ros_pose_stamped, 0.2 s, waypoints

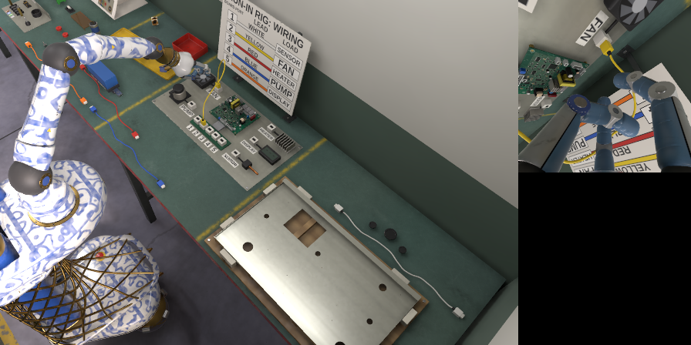R 747 109 955, 62 -13 -78, 78 25 58, 31, tips 0 28 103, 19 10 147, -19 10 147. Base. Camera 86 -948 2118, 37 41 -83, 74 -67 0
pose: {position: {x: 0.7470, y: 0.1086, z: 0.9551}, orientation: {x: 0.592, y: 0.733, z: 0.154, w: 0.297}}
gripper: {position: 0.0311}
thumb: {thumb_x: 0.0000, thumb_y: 0.0282, thumb_z: 0.1027}
index: {index_x: 0.0185, index_y: 0.0100, index_z: 0.1468}
middle: {middle_x: -0.0190, middle_y: 0.0100, middle_z: 0.1465}
base: {forward: 0.0000, left: 0.0000, turn_left: 0.000}

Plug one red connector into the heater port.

pose: {position: {x: 0.7288, y: 0.1101, z: 0.9862}, orientation: {x: 0.552, y: 0.771, z: 0.087, w: 0.304}}
thumb: {thumb_x: 0.0000, thumb_y: 0.0282, thumb_z: 0.1018}
index: {index_x: 0.0184, index_y: 0.0100, index_z: 0.1469}
middle: {middle_x: -0.0185, middle_y: 0.0094, middle_z: 0.1466}
base: {forward: -0.0002, left: -0.0002, turn_left: 0.000}
